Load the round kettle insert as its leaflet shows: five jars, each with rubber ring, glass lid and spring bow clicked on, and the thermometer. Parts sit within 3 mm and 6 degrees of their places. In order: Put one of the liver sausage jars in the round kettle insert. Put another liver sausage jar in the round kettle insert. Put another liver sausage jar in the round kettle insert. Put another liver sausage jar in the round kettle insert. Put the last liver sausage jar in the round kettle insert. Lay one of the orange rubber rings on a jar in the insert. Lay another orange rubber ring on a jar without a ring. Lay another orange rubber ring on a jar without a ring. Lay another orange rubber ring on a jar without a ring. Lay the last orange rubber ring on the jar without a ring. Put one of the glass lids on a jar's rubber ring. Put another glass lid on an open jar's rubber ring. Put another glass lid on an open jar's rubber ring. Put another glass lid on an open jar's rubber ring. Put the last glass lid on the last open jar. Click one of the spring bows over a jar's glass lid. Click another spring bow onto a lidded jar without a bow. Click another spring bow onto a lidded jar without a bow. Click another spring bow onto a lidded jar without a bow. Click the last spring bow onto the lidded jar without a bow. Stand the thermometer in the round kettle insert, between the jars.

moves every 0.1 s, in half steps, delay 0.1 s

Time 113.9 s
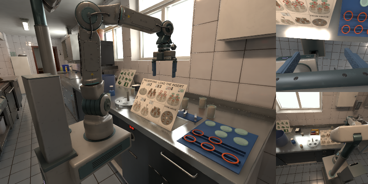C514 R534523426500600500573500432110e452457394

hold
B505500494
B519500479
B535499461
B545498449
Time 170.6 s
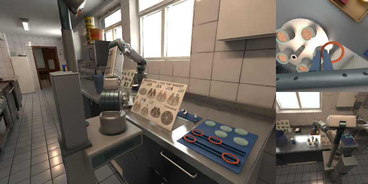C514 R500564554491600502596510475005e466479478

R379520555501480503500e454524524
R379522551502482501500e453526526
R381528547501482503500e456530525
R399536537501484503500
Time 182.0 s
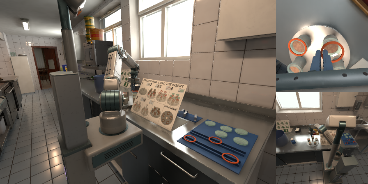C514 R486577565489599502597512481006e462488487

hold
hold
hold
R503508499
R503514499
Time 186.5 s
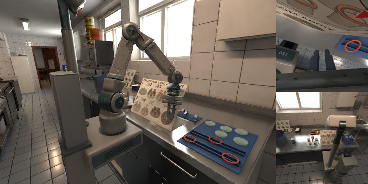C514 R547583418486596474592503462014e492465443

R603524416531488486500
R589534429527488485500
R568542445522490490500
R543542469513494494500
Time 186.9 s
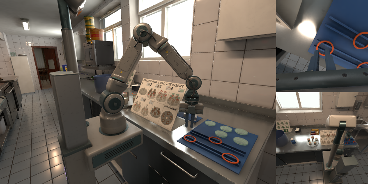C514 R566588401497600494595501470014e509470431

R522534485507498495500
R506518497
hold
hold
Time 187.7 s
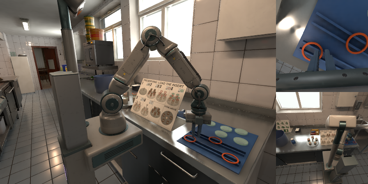C514 R571598396500600500596500472014e518475426

R498518499
R500510500500500500496
hold
R500504500500500500497
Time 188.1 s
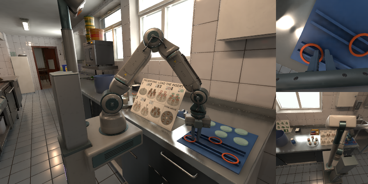C514 R571601396500600500596500472009e520477426

hold
R500500500
R502488501
R508470507500502500497
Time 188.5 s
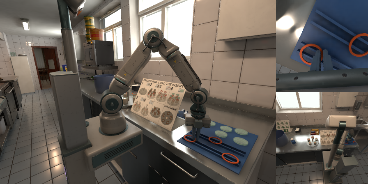C514 R571601396500600500596500473006e520477426

R528448523498508499500
R552436546498512499500
R572434568498518499505
R580438582500520500500
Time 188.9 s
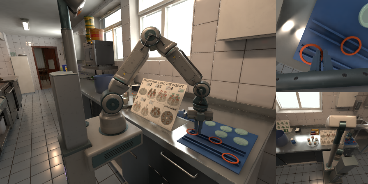C514 R577592401501600500595499468006e517475429

R578444593500522500500
R573448599499520497500e509522553
R561450606499520497500
R548450613499518497500
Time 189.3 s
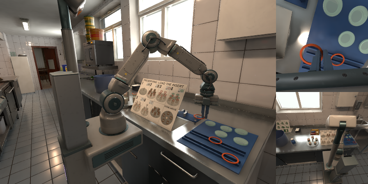C514 R593580419501600499589498454006e518478439

R532452617499516497500
R515456624499514497500
R492460627499510497500
R474466626498506499500e462498550
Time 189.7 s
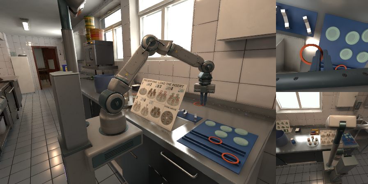C514 R601570443503600498583496444006e516480450

R456474622e454494548
R443480620500502500500
R431486613
R424488609499498497500
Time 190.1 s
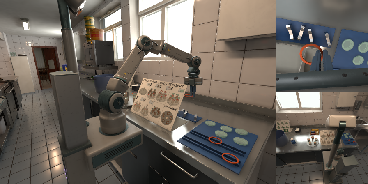C514 R593564469504600497581495441006e507479459

R419492606
R416492606e442492529
R414494603500496500500e445496528
R413496600e447498528
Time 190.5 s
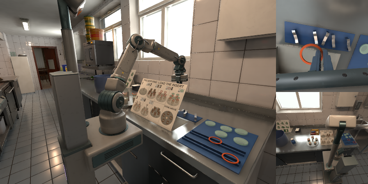C514 R577562492505600497581494442006e495476465

R411496599498496499500
R410496598498496499500
R407498599500494500500
R404498595500494500500
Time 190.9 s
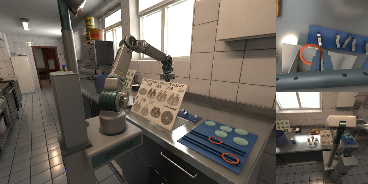C514 R558561513506600496583493444006e484476470

R401500589498492499500
R395502583498492499500
R388504575500490500500e446506518
R384504565501486498500
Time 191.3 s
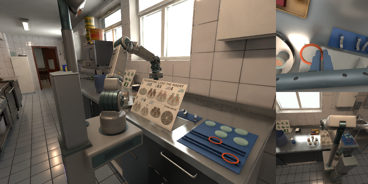C514 R538561532507600495585492449006e475477474

R380508553501484498500
R376510544498484499500
R373512533498482499500
R370514527498480499500
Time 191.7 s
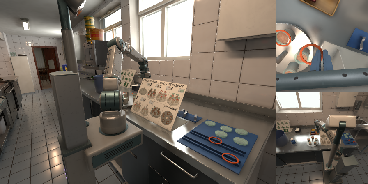C514 R513563544508600496590491458006e463477476

R368518517501478498500
R368520510501478498500e442496485
R369524504498478499500e441498487
R374530499498480499500
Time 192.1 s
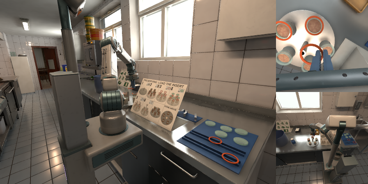C514 R486566549510599497595489472006e452476473

R394540497500484500500
R417544496500486500500
R451540497
R478532499500496500500
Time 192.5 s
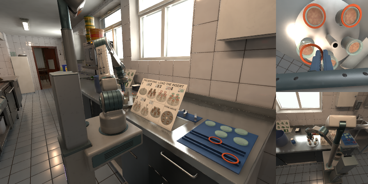C514 R463574549512599498598488484006e443477472

R496518500
hold
hold
hold
R500506500500500496500
